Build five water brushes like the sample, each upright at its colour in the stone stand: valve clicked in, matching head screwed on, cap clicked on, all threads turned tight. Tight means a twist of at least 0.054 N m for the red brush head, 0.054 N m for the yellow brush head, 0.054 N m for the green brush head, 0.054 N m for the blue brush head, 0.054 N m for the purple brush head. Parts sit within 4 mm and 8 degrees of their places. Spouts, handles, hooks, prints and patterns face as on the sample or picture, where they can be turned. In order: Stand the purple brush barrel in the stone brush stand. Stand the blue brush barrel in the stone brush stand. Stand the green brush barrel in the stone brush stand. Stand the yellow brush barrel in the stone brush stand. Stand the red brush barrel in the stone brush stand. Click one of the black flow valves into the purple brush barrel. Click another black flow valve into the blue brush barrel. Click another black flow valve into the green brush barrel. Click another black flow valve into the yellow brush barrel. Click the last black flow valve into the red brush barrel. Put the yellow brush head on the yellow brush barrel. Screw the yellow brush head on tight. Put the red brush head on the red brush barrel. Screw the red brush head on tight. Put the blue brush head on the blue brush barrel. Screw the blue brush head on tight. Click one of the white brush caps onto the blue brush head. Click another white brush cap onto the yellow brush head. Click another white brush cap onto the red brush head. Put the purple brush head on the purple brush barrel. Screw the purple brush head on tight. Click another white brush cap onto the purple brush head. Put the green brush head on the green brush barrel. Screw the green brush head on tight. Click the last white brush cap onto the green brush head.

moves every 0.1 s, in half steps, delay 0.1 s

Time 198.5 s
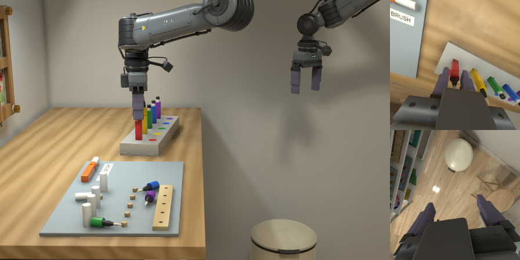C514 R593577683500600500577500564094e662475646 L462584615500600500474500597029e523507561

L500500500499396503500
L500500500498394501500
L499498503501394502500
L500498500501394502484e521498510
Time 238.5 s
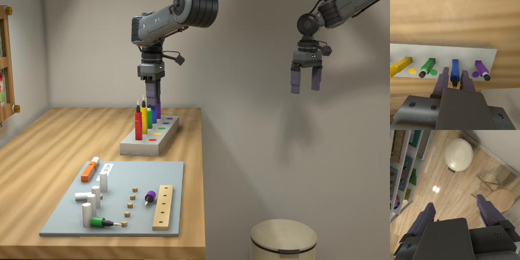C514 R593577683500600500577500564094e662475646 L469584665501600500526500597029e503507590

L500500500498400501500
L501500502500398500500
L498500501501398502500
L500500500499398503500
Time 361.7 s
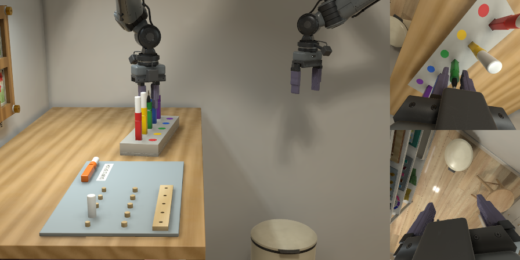C514 R593577683500600500577500564094e662475646 L467584649500600500414500449029e460483581

L500500500500398500500
L501500502500398500500e532528488
L501500502500396500500
L500500500498396501500
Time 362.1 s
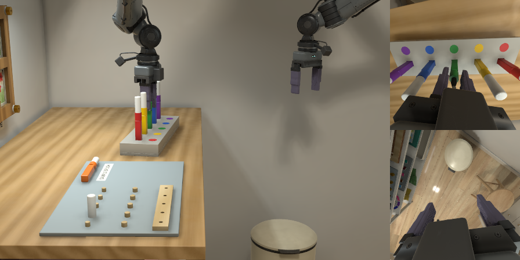C514 R593577683500600500577500564094e662475646 L467584649500600500475501403029e466489578

L499500498498398501500
L500500500501398502500
L500502500500398500500
L501500502500398500500
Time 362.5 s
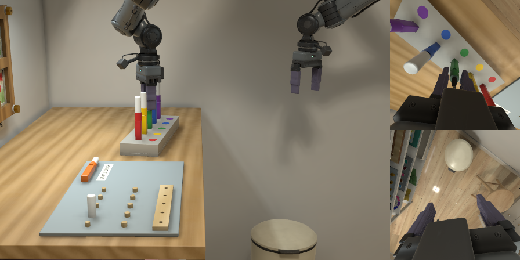C514 R593577683500600500577500564094e662475646 L467584649500600500551500414029e473494576

L500500500500396500500
L500500500500396500500
L500500500498398501500e555528501
L501500502498398501500
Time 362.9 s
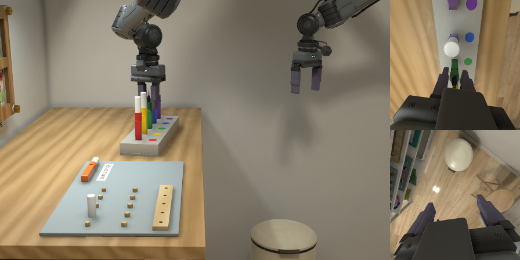C514 R593577683500600500577500564094e662475646 L467584649500600500597500476029e482499575

L502502499500398500500
L500500500501398502500
L500500500499398503500
L500500500500398500500
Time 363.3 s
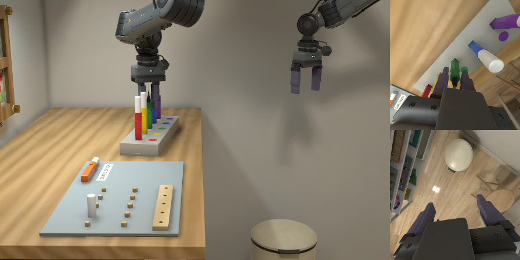C514 R593577683500600500577500564094e662475646 L467584649500600500586500552029e495505576

L500500500500398500500
L500500500500398500500
L501500502501398502500
L500500500499398503500
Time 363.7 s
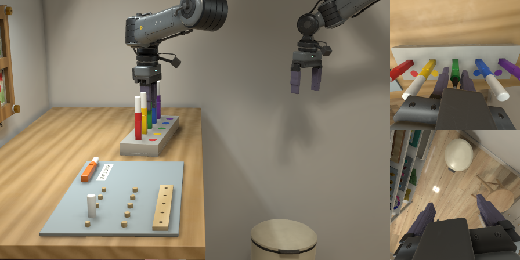C514 R593577683500600500577500564094e662475646 L467584649501600500523500597029e508508578

L500500500498400501500
L500498500500400500500
L501498502501398502500
L500500500499398503500
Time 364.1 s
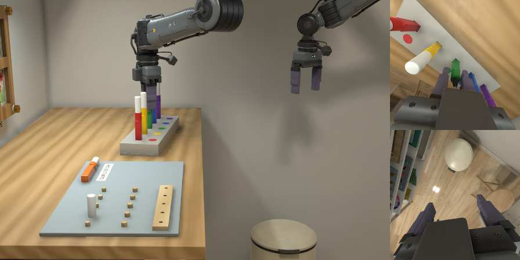C514 R593577683500600500577500564094e662475646 L467584649501600500456501590029e517509578

L498500501498398501500
L498500501500398500500
L501500502501398502484e511500503
L500500500499398503500
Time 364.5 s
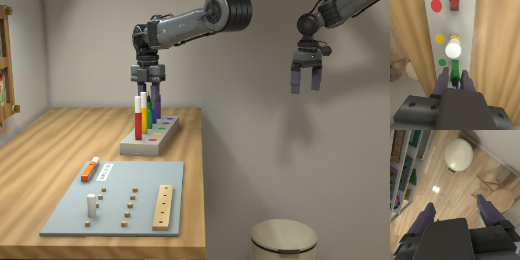C514 R593577683500600500577500564094e662475646 L467584649501600500403501523029e523509580

L497500499498406501500
L500500500500442500500
L503500501500480500500
hold
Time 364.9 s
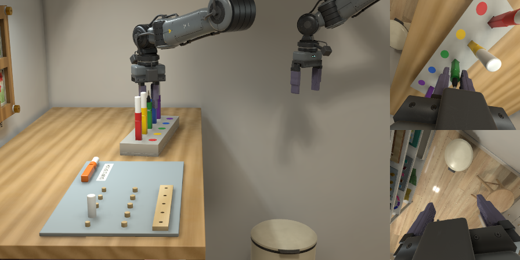C514 R593577683500600500577500564094e662475646 L467584649500600500407501462026e524509582

hold
hold
hold
L500500500500544500500
L500500500500588500500
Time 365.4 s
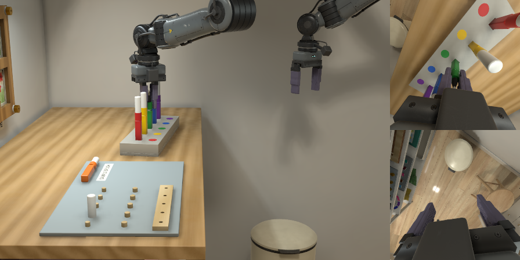C514 R593577683500600500577500564094e662475646 L467584649500600500409500459019e524509582

L499500498500602500500
L500500500499602498500
L500500500499602498500
L500500500500602500500
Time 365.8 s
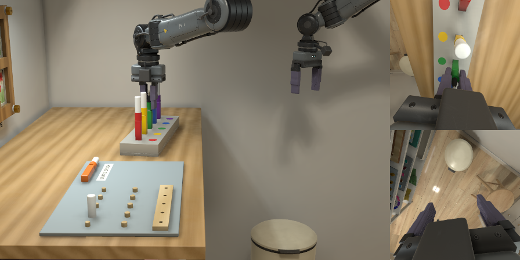C514 R593577683500600500577500564094e662475646 L467584649500600500404500529019e521509579

L500500500502602499500
L500500500501602497500
L500500500499602498500
L502502499500602500500
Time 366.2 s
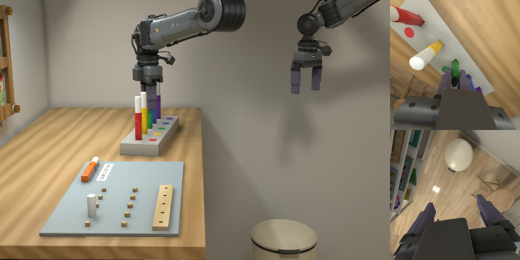C514 R593577683500600500577500564094e662475646 L466584649500600500453500588019e517509578

L502502499500602500500e461496498
L500500500499602498500
L500500500499602498500
L502500499499602498500
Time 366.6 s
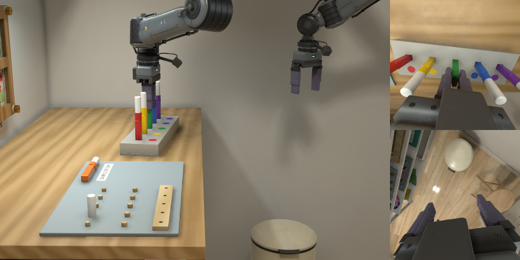C514 R593577683500600500577500564094e662475646 L466584649500600500530500595019e509508577

L500500500499602498500e438486498
L500500500499602498500
L500500500499602498500
L500500500500602500500
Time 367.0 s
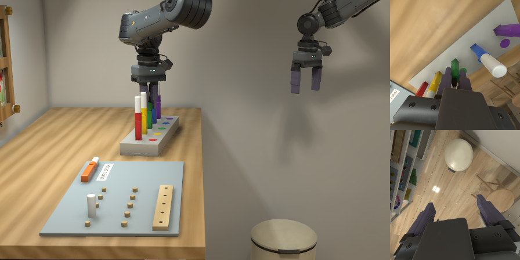C514 R593577683500600500577500564094e662475646 L467584649500600500589500546019e496505576

L500500500500602500500
L500500500499602498500
L500500500499602498500
L502500499499602498500
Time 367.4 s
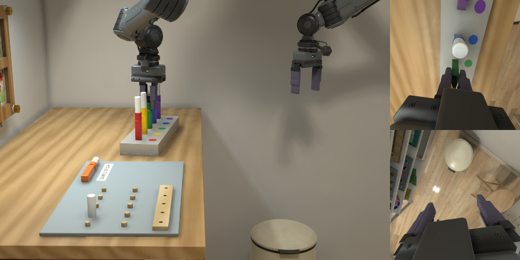C514 R593577683500600500577500564094e662475646 L466584649499600500595501469019e483500575

L502500499500602500500
L500500500500602500500
L500500500499602498500
L500500500499602498500
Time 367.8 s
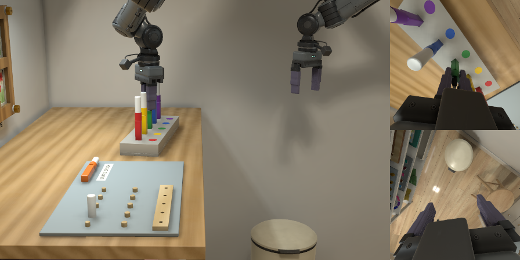C514 R593577683500600500577500564094e662475646 L467584649499600500546501411019e473494576

L502500499499602498500
L502500499500604500500
L502500499500604500500
L500500500499602498500
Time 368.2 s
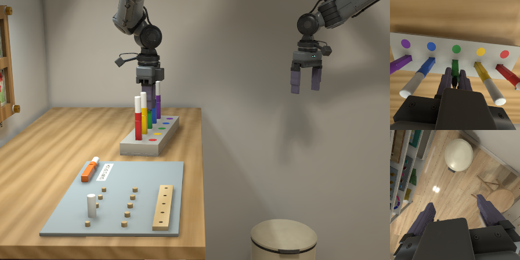C514 R593577683500600500577500564094e662475646 L467584649500600500479500402019e466489578

L500500500499602498500
L500500500500602500500
L502500499500604500500
L500500500500596500510
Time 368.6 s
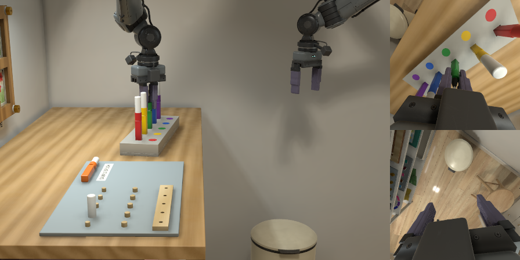C514 R593577683500600500577500564094e662475646 L467584649500600501411500454019e460483581

L500500500499558498500e493492508
L500500500499520498500
hold
L500500500
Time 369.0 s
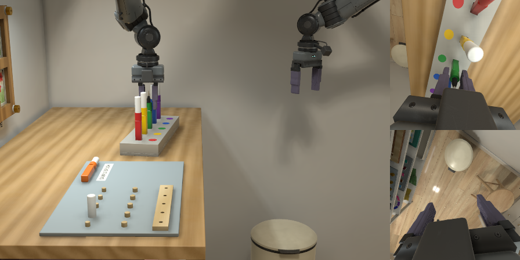C514 R593577683500600500577500564094e662475646 L467584649501600500400501499029e457481582

hold
hold
L500500500500456500500
L500500500500412500500
L502500499498398501500
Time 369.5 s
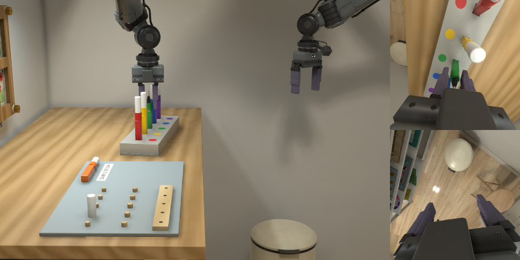C514 R593577683500600500577500564094e662475646 L467584649501600500401501486029e458482582

L500500500498398501500
L498500501501398502500
L500500500501396502500
L502500499500396500500
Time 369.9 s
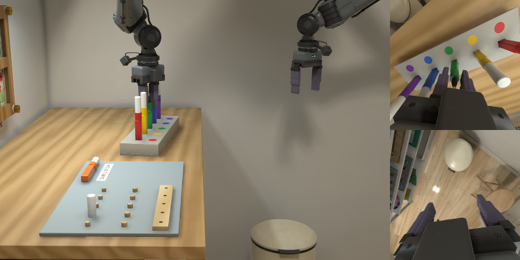C514 R593577683500600500577500564094e662475646 L466584649500600500440500420029e463487579

L500500500500398500500
L500500500500398500500
L500502500500398500500
L500502500500398500500
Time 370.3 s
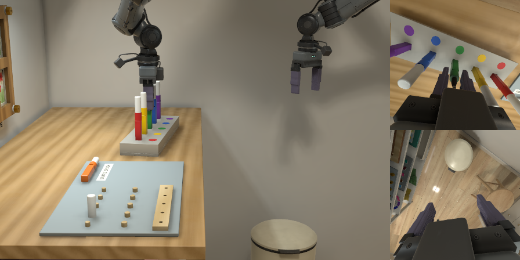C514 R593577683500600500577500564094e662475646 L467584649500600500515500401029e470492576

L500500500500396500500
L500500500498396501500e547530496
L500500500498398501500
L503500501500398500500
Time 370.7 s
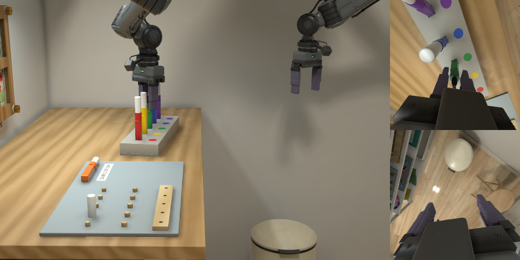C514 R593577683500600500577500564094e662475646 L466584649500600500580500441029e478498575

L500500500501398502500
L500500500500398500500
L500500500500398500500
L501500502500396500500
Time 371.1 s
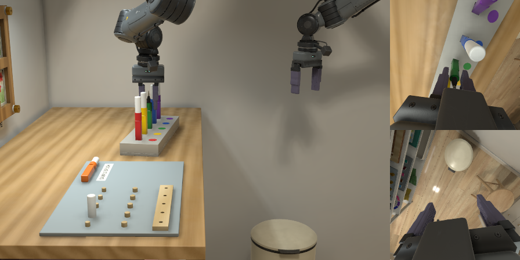C514 R593577683500600500577500564094e662475646 L467584649500600500599500515029e490503576

L500500500500398500500
L500500500498398501500
L500500500499398503500
L501500502501398502500
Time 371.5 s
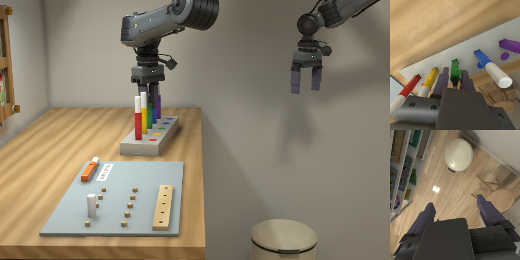C514 R593577683500600500577500564094e662475646 L466584648501600500559500581029e503507577

L500500500501398502500
L500500500500400500500
L500500500500400500500
L500500500498398501500
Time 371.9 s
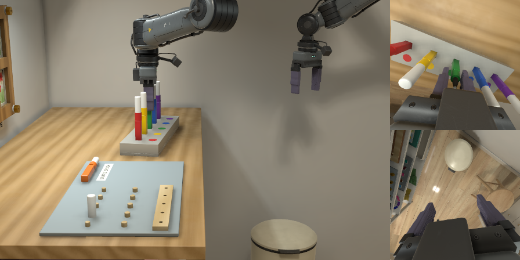C514 R593577683500600500577500564094e662475646 L467584649501600500484500599029e514509578

L498498501499398503500
L501500502499398503500
L500500500500398500500
L498500501500398500500
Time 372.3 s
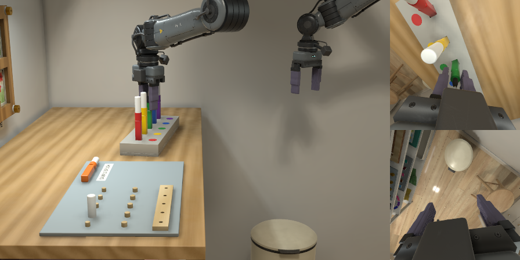C514 R593577683500600500577500564094e662475646 L467585648500600500419500559029e521509579

L500500500499398503483e510500506
L500500500499398503500
L500500500500406500500
L501500502500442500500
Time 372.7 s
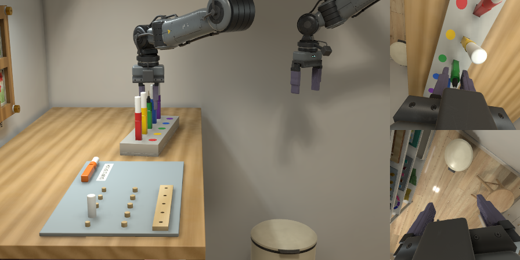C514 R593577683500600500577500564094e662475646 L467584648500600500401500484029e524509581

hold
hold
hold
hold
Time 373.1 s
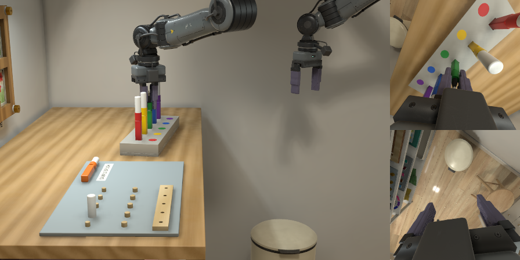C514 R593577683500600500577500564094e662475646 L467584649500600500409500459019e525509583

L500500500500500500504
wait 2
L500500500500544500500
L500500500500588500500
L499500498500602500500e483500480
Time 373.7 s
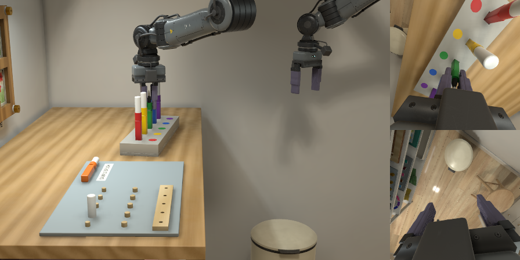C514 R593577683500600500577500564094e662475646 L467584649500600500402500481019e525509582

L500500500499602498500
L500500500499602498500
L500500500502602499500
L502500499502602499500
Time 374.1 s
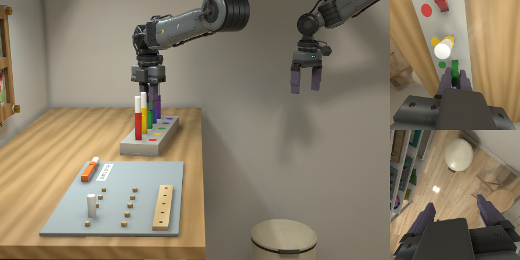C514 R593577683500600500577500564094e662475646 L466584649500600500412500548019e520509579

L502500499499602498500
L501500502499602498500e466498499
L500500500499602498500
L500500500499602498500
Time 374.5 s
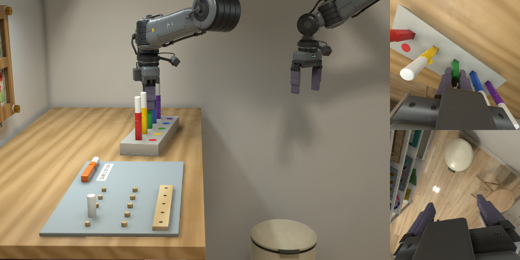C514 R593577683500600500577500564094e662475646 L466584649499600500481500598019e515509577

L502502499499602498500
L502500499499602498500
L502500499499602498500e443490498
L500500500499602498500
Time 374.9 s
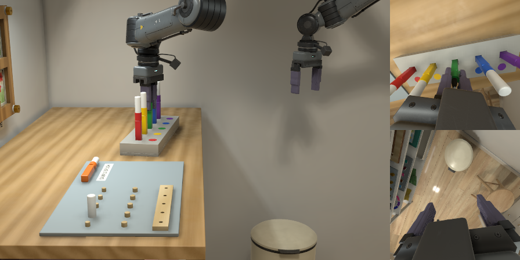C514 R593577683500600500577500564094e662475646 L467584649499600500557500582019e506508577

L498500501499602498500
L500500500499602498500
L500500500500600500500
L500500500500600500500
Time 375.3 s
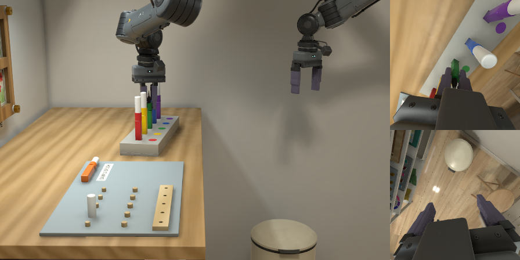C514 R593577683500600500577500564094e662475646 L467584649499600500598501518019e492504576

L500500500499602498500
L500500500499602498500
L500500500499602498500
L502500499500602500500
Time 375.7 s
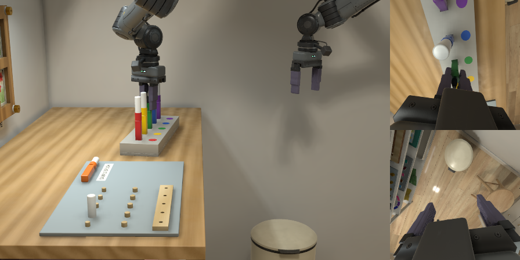C514 R593577683500600500577500564094e662475646 L466585649499600500582500443019e480498575

L502500499500602500500
L502500499499604498500
L500500500499604498500
L500500500499602498500
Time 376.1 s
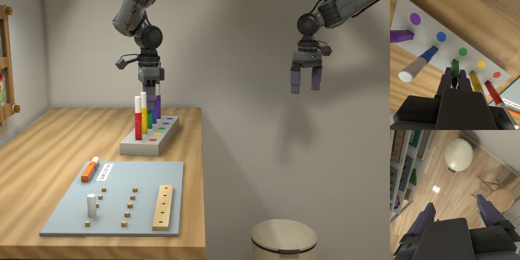C514 R593577683500600500577500564094e662475646 L467585649499600500518500402019e471493576

L500500500499602498500
L500500500500602500500
L501500497500602500500
L502500499499604498500
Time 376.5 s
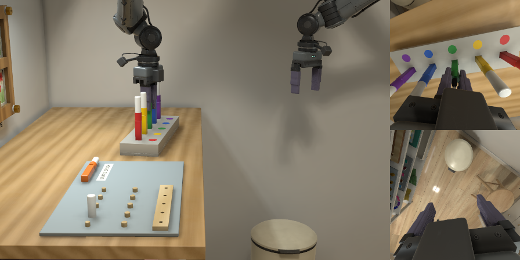C514 R593577683500600500577500564094e662475646 L467585649500600501444500417019e464487579

L500500500499604498500
L500500500500604500500
L500500500500598500504
L500498500500560500500
